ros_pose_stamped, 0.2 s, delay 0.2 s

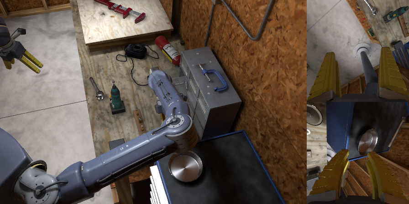R 546 -411 257, -38 -52 -76, -43 -63 64, 51. L 402 260 438, 17 0 -98, 30 -95 5, 110. Camera -54 -659 1313, 53 31 -79, 51 -86 1
right_pose: {position: {x: 0.5457, y: -0.4105, z: 0.2567}, orientation: {x: 0.896, y: -0.282, z: -0.110, w: 0.325}}
right_gripper: {position: 0.0513}
left_pose: {position: {x: 0.4020, y: 0.2603, z: 0.4376}, orientation: {x: 0.984, y: 0.155, z: 0.087, w: 0.012}}
left_gripper: {position: 0.1101}

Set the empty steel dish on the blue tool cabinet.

finished: true
